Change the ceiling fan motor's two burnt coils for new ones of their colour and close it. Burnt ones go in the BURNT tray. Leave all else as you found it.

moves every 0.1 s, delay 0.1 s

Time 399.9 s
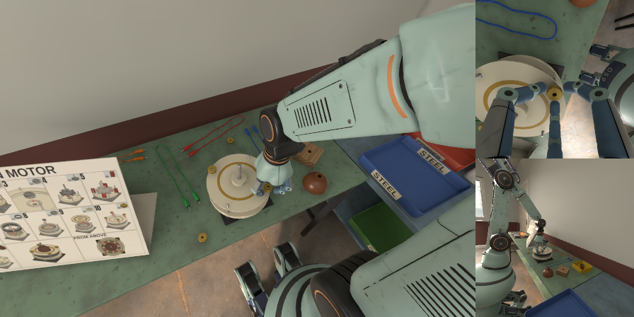C555 R525628315500600500511500401033t500476646i521512647m479513647e548505257 E475555

Rt500504500i496498500m505497499
hold
Rt500504500i496497500m505497500
R500500500500501500500t500504500i496497500m504498500
R500500500500504500500t500504500i496497500m504498500
R500500500500511500500t500499500i499500500m502499500
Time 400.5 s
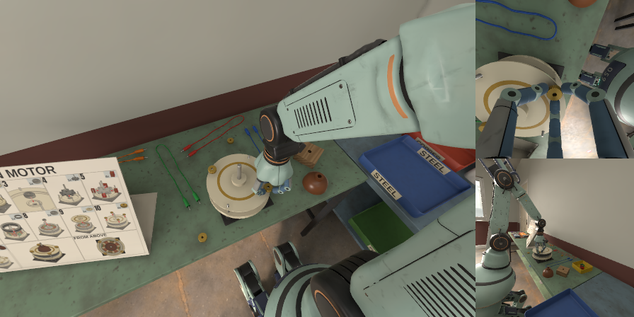C555 R525628315500600500510500400023t500480646i517510647m484510647e548505257 E475555

R500500500500530500500t500504498i494497497m506496497
R500501500500548500500t500509495i487493493m512492493
R500501500500556500500t500513494i483491490m516489490
R500500500500559500500m514488491
R500500500500559500500i486492492
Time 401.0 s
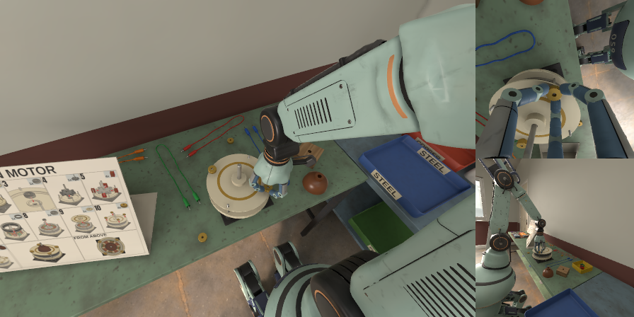C555 R525629315500600500449500414019t500482646i515508646m486510646e548505257 E475555

R500500501500558500500
R500500501500558500500
R501500500500558500500
R501500500500559500500
R501500500499558500500
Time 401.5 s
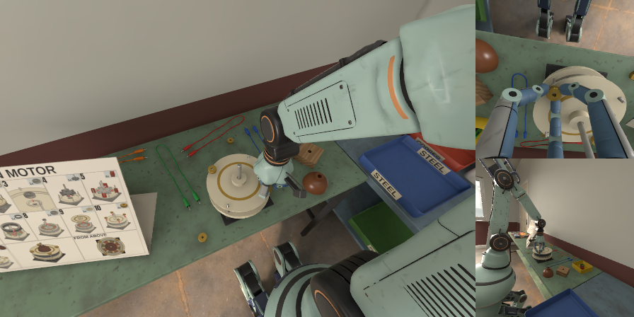C555 R525629316499600501400499497019t500482646i515509646m486510646e548505257 E475555

R501500500499559500500
R500500499500558500500m513487491
R500500499500558500500
R501500499499558500500
R500500499499558500500
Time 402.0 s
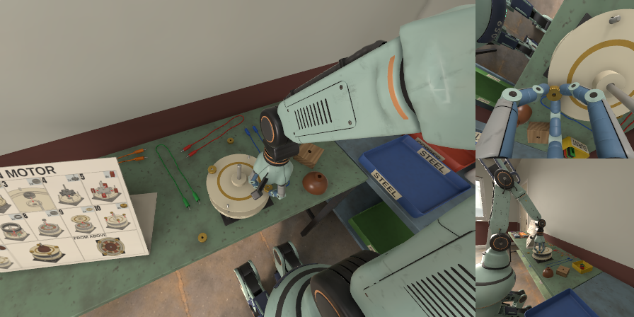C555 R525629316499600501462499593019t500482646i514509646m486510646e548505257 E475555

R500500499500559500500
R500500499500559500500
R500500499500558500500
R500500499500559500500m513486491
R499500499500557500500
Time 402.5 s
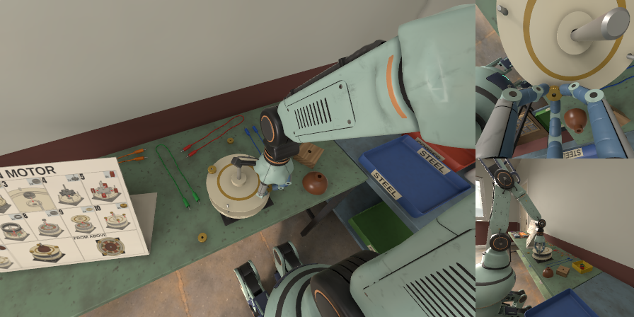C555 R525629316500600501566500575019t500482646i514509646m486510646e548505257 E475555

R499500499499558500500
R499500499499558500500
R499500499500559500500
R499500499500558500500
R499500500500559500500
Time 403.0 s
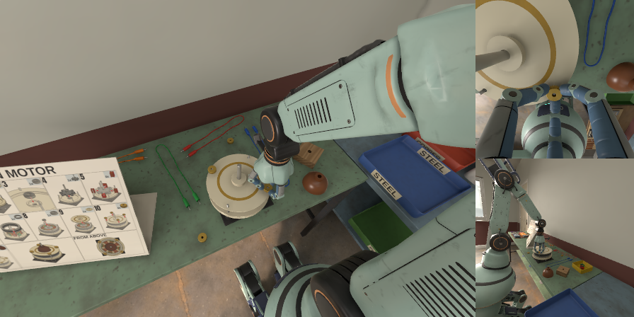C555 R526629316499600500597501476019t500482646i514509646m486509646e548505257 E475555

R499500500500554500500
R499500500500534500500
hold
R499500500500502500500i487491493m512486491
hold
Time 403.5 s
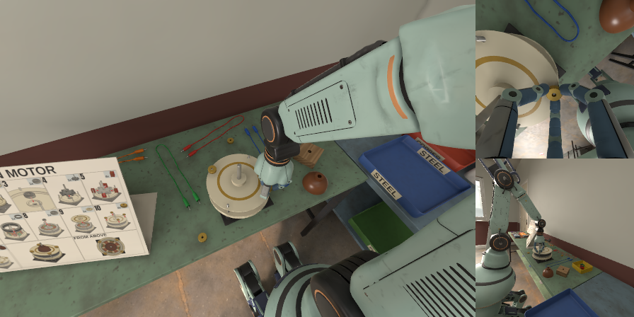C555 R526629315499600500555501416019t500482646i514509646m486509646e548505257 E475555

hold
Rt500506497i493496497m506493496
R499500501500495500500t500501500i499500500m500501500
R499500501500474500500t500498500i502501500m498501500
R499500500500452500500t500496500i504502500m497502500
R499500500500443500500m497501500
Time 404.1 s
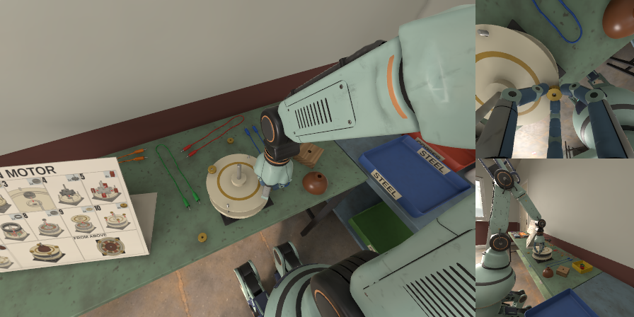C555 R526629316499600500561501421021t500481646i515510646m485510646e548505257 E475555

R500500500500442500500
R500500500500441500500i502501500m497501500
R500500500500441500500t500499500i502501500
R500500500500442501500m498501500
R500500500500442501500
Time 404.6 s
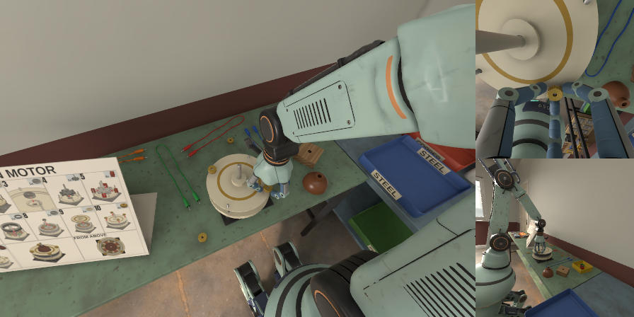C555 R525629316500600500596500527029t500477646i519512646m481511646e548505258 E475555

R500500500500440500500i501500500
R500500500500441500500m499500500
R500500500500441500500
R500500500500441500500
R500500500500441500500
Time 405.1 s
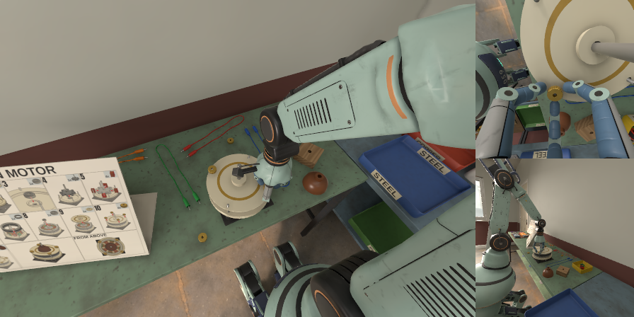C555 R525629315500600500518500598032t500476646i521512646m479512646e548505257 E475555

R500500500500441500500
R500500500500441500500
R500500500500440500500
R500500500500440500500
R500500500500442500500
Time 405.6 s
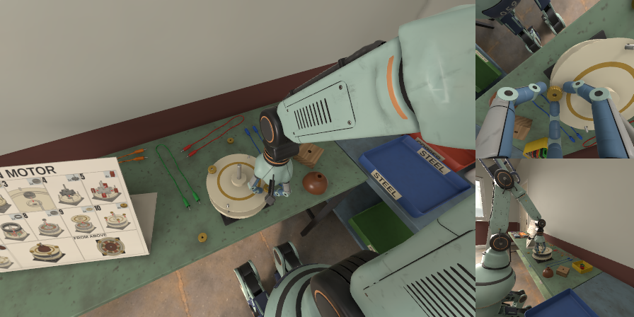C555 R525629315500600501426499568032t500476646i521512646m479512646e548505257 E475555

R500500500500441500500
R500500500500441500500
R500500500500442500500
R500500500500441500500
R500500500500441500500
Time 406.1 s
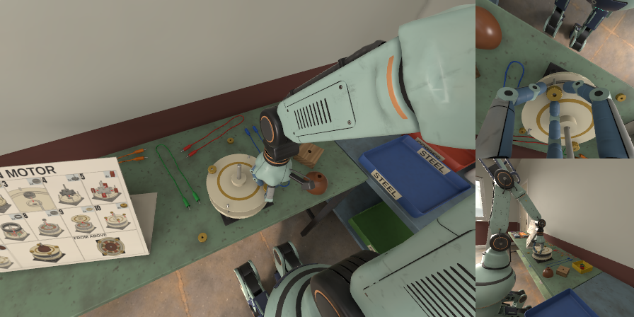C555 R525629315500600500411500454032t500476646i521512646m479512646e548505257 E475555

R500500500500441500500
R500500500500441500500
R500500500500445500500
R500500500500466500500
hold
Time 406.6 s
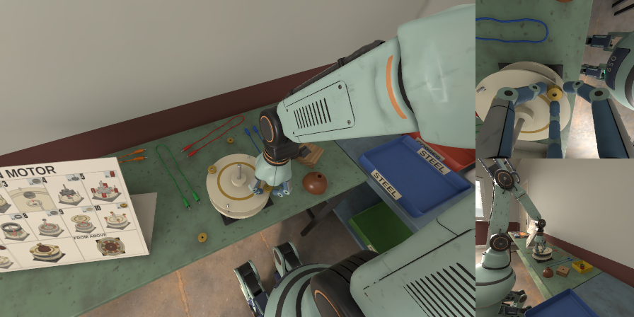C555 R525629315500600500500500400032t500476646i521512646m479512646e548505258 E475555

R500500500500498500500
hold
hold
Rt500503500i496498500m504498500
R500500500500501500500
Rt500503500
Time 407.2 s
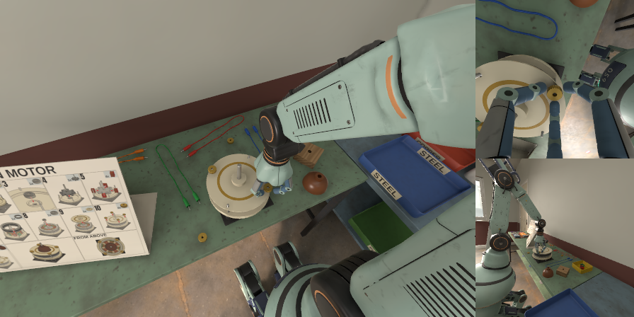C555 R525629315500600500511500401031t500477646i520512646m479512646e548505258 E475555

R500500500500502500500t500503500i496498500m504498500
R500500500500505500500t500503500i496498500m504498500
R500500500500511500500t500504500i501500500m504498500
R500500500500529500500t500499500i499499499m501500499
R500500500500548500500t500504498i492496496m506496496
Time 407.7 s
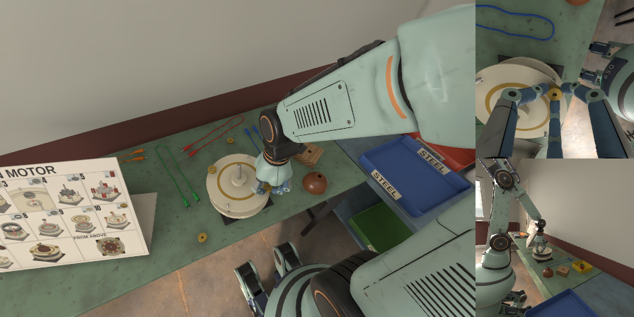C555 R525629315500600500505500400023t500480646i517510647m484509647e548505258 E475555

R500501500500556500500t500508496i487493494m511492493
R500500500500557500500t500513494i484491492m515488491
R500500500500558500500
R501500500500558500500
R501500500500557500500i487492493m513489492
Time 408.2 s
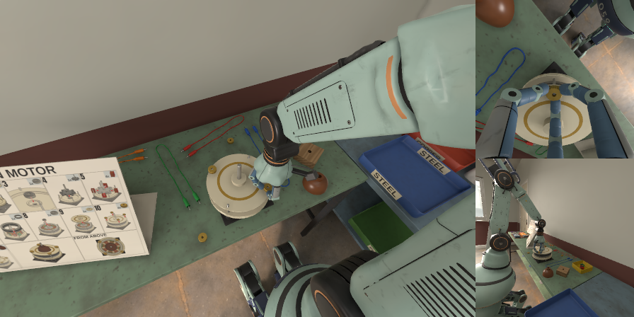C555 R525629315500600500416500446019t500481646i514508645m486510646e548505258 E475555

R501500500500558500500m514488492
R501500500500558500500
R501500500499559500500
R501500500499558500500
R501500499500558500500
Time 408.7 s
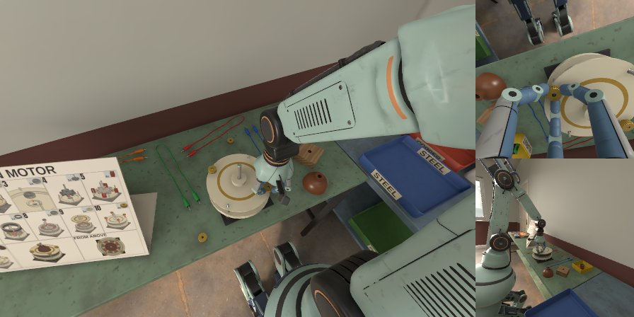C555 R525629316499600501413499550019t500481646i514509646m485510646e548505258 E475555

R501500499500558500500
R500500499499558500500
R500500499499559500500i487490493m513487491
R500500499500559500500
R500500498500558500500
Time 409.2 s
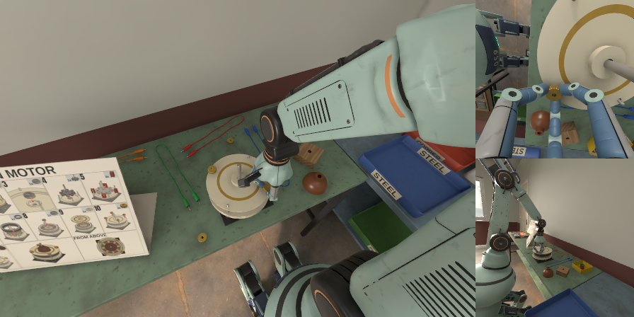C555 R525629316499600500506500600019t500481646i514509646m485509646e548505258 E475555

R500500498500559500500
R500500499499558500500
R499500499499558500500
R499500499500559500500
R499500499500557500500
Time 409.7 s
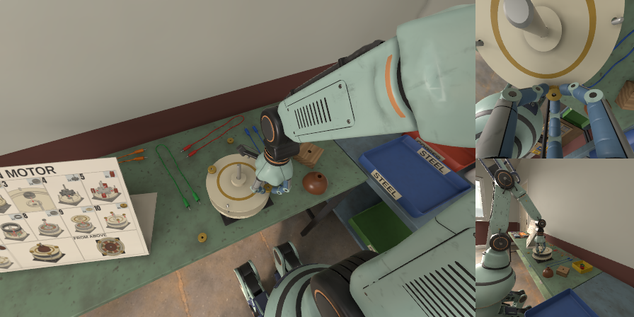C555 R526629316500600500592500540019t500481646i514509646m485509646e547505258 E475555

R499500499500558500500
R499500500500559500500
R498500500500559500500
R498500500500554500500
R499500501500534500500i488490492m512487491
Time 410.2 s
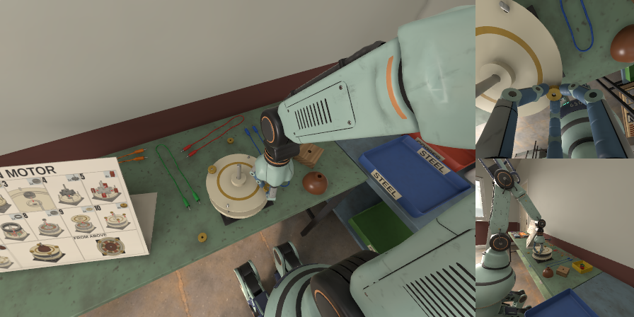C555 R526629315500600501577501437019t500481646i514508646m485509646e548505258 E475555

R499500501500512500500
R499500501500502500500
hold
hold
Rt500506498i494495497m506493497
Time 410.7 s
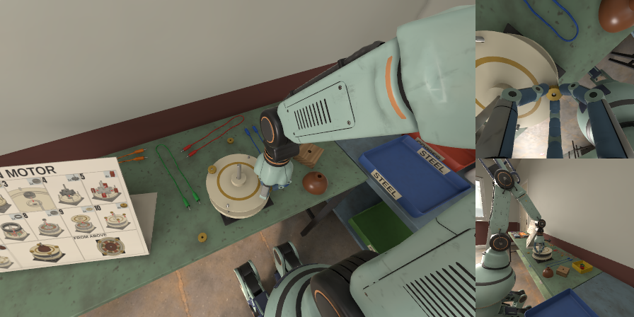C555 R526629315500600500554500416019t500481646i515508646m485509646e548505258 E475555

R499500501500495500500t500499500i499500500m501500500
R499500501500474500500t500498500i502501500m498501500
R499500501500452500500t500496500i504502500m497502500
R499500501500442501500
R500500500500441501500t500499500m498501500
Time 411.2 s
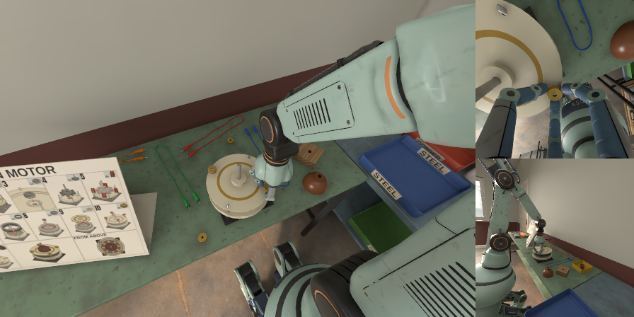C555 R525629316500600500588500452026t500478646i518511646m483510646e548505258 E475555

R500500500500441500500t500499500i502501500m498501500
R500500500500441500500m498501500
R500500500500441500500i502501500m498501500
R500500500500441500500m498501500
R500500500500441500500t500499500
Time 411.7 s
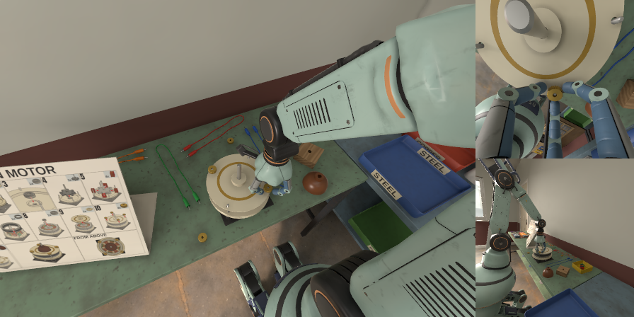C555 R525629316500600500582500557030t500477646i520512646m480512646e548505258 E475555

R500500500500440501500
R500500500500441501500
R500500500500441500500
R500500500500441500500
R500500500500441500500
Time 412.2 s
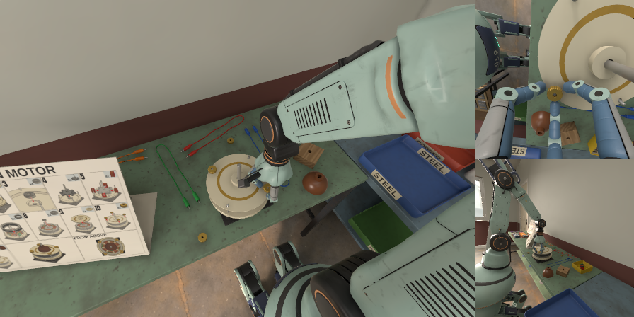C555 R525629316500600501483499599032t500476646i521512646m479512646e548505258 E475555

R500500500500441500500
R500500500500441500500
R500500500500441500500
R500500500500441500500
R500500500500441500500
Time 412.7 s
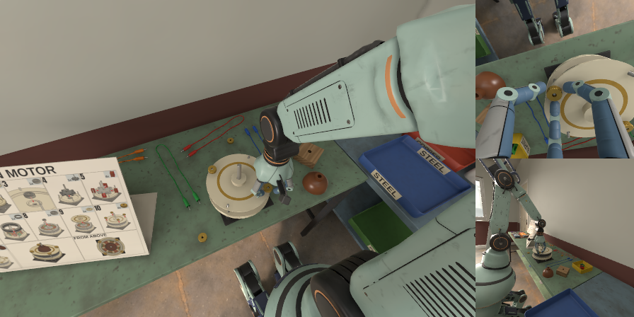C555 R525629316500600500404499528032t500476646i521512646m479512646e548505258 E475555

R500500500500441500500
R500500500500442500500
R500500500500445500500
R500500500500466500500
R500500500500489500500
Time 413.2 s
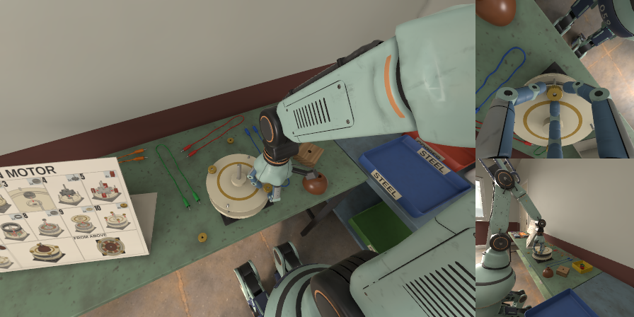C555 R525629316500600500428500431032t500476646i521512646m479512646e548505258 E475555

hold
hold
Rt500504500i497498500m504498500
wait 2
R500500500500501500500t500504500i497498500m504498500
R500500500500505500500t500504500i497498500m504498500
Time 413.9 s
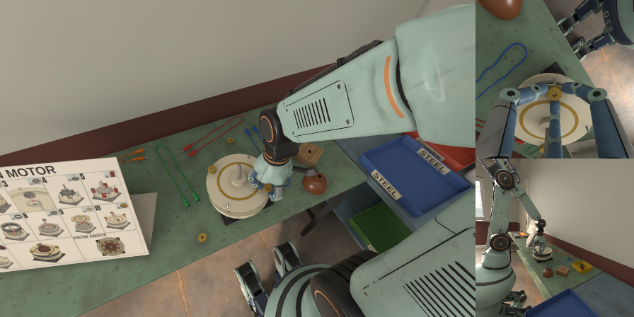C555 R525629316500600500431500428025t500479646i518510646m482511646e548505258 E475555

R500500500500511500500i496498500m504498500
R500501500500530500500t500501499i498499499m502498499
R500501500500548500500t500506497i492496496m507494496
R500500500500556500500t500511495i487493493m512490492
R501500500500558500500t500513494i485492492m514489491
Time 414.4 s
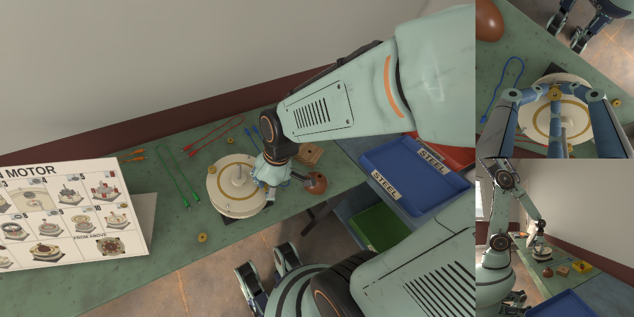C555 R525629316500600500407500464021t500481646i516509646m485510646e548505258 E475555

R501500499500558500500
R500500499500558500500
R500500499500558500500m513488492
R500500499500558500500
R500500499499558500500
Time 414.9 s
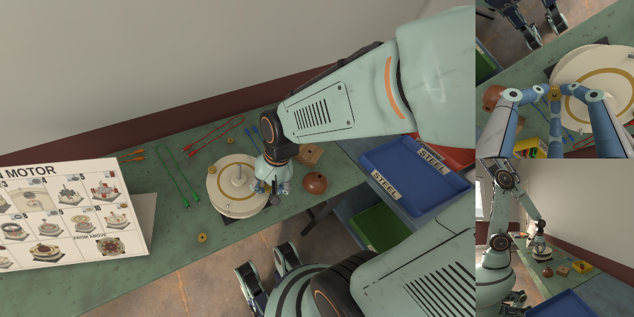C555 R525629316500600501426499567019t500482646i515509646m486510646e548505258 E475555

R500500499499558500500
R500500499500558500500
R500500499500558500500
R500500499500558500500
R500500499500559500500
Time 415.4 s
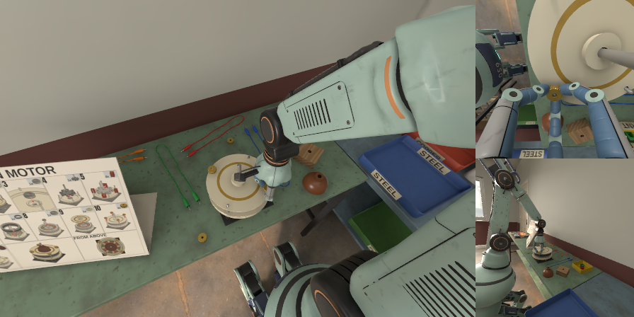C555 R525629316500600501526500596019t500482646i515509646m486510646e547505258 E475555

R499500499500559500500
R499500499500558500500i487491493m513487492
R499500500500558500500
R499500500500558500500
R499500500500558500500
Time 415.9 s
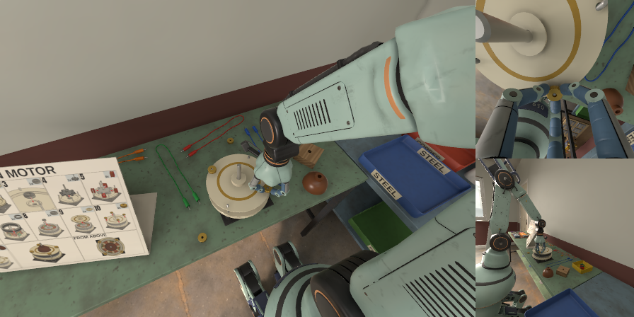C555 R525629316500600501598500519019t500482646i515509646m486510646e547505258 E475555

R499500500500558500500
R499500501500558500500i484495492m509484492
R500500501500555500500i482498492
R500500500500535500500i482502493m509483492
Ri482506494m507480491
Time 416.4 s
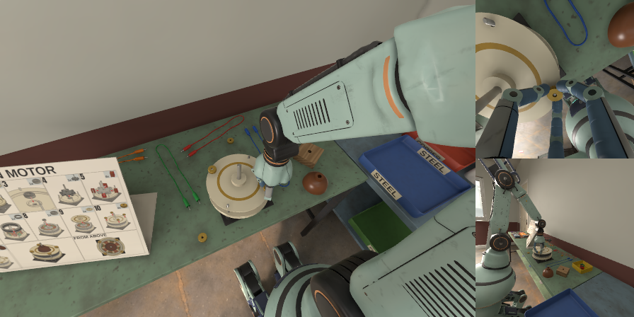C555 R525629316500600500564501423019t500483646i518500645m489513646e547505258 E475555

Ri481509494m506478491
hold
Ri481511494
hold
Rt500508496i486505495m507485493
Rt500503499i495501499m502495498
Rt500499500i501500500m499500500
Rt500497500i503502500m497501500
Rt500495500i504504500m495502500
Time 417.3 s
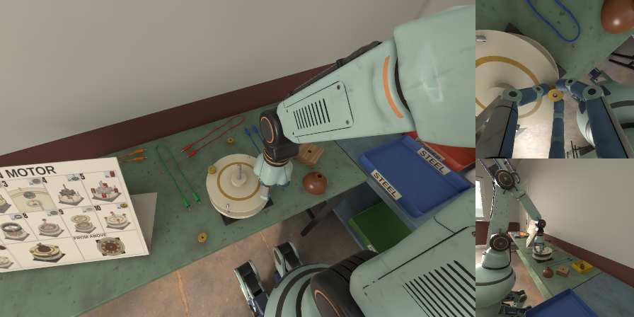C555 R525629316500600500556501417022t500481646i520499645m489515645e547505258 E475555

Rt500490500i508509501m489502501
Ri505513501m489500501
Rt500495501i502510502m492499501
Rm496498501
R500498500i499503500m498499500
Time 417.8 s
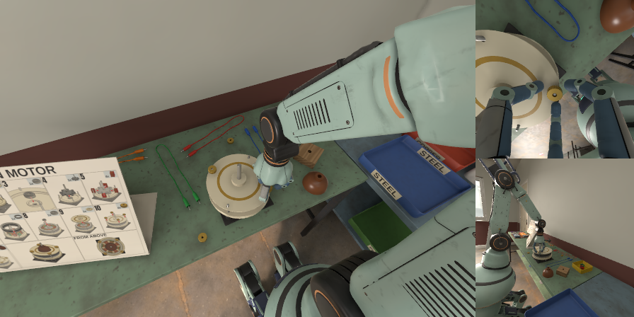C555 R525629315500600500555501417040t500471646i525512646m477515646e547505258 E475555

R500495500i499501500m499499500
R499489500500497500500
R498483499500491500500
R495476497500481500500
R492471495500470500500
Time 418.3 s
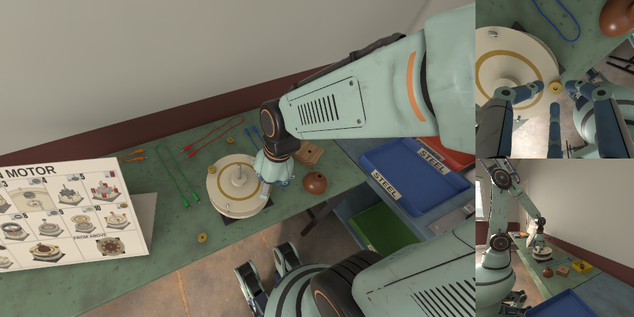C555 R525623315500600500563501423040t500472647i524514646m476514646e549504254 E475555

R487472492500460500500
R482476489500452500500
R477484486500448500500
R473491484499447500500
R470496482499447500500
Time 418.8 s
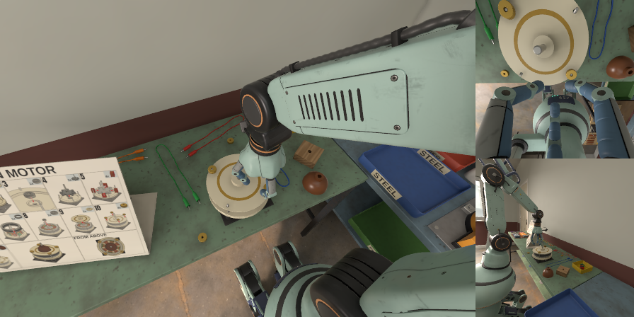C555 R515611309500600501600500496040t500472647i524514646m476514646e556504246 E475555

R468499481499446501500
R467501480499446501500
R468502480500446500500
R470506482500447500500
R473512483499447500500
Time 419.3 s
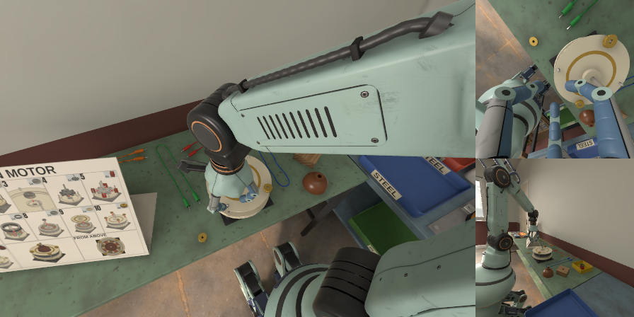C555 R497611299500600502555499583040t500472647i524514646m476514646e559505253 E475555

R476520486499446501500
R480526488499446501500
R483530489499446500500
R485532490499447500500
R485533491500446501500
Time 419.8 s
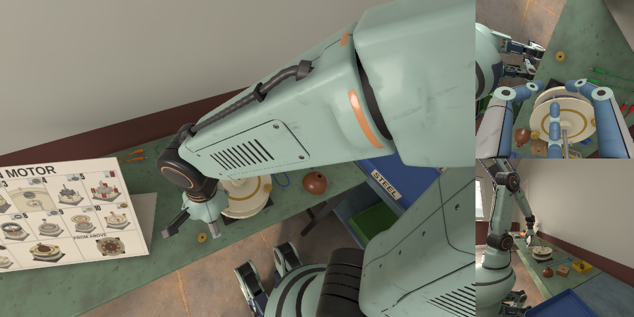C555 R486624292500600501457500590040t500472647i524514646m476514646e548505263 E475555

R485532491500448501500
R487529491500454500500
R489525493500460500500
R493517495499472501500
R496510497499483501500
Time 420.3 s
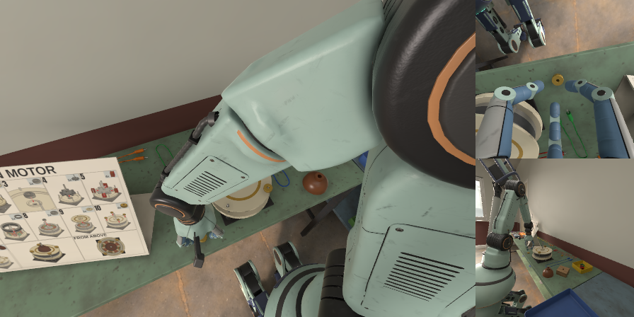C555 R478640288500600501403500526040t500472647i524514646m476514646e532509270 E475555

R498504499500492500500
hold
hold
hold
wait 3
R500504500
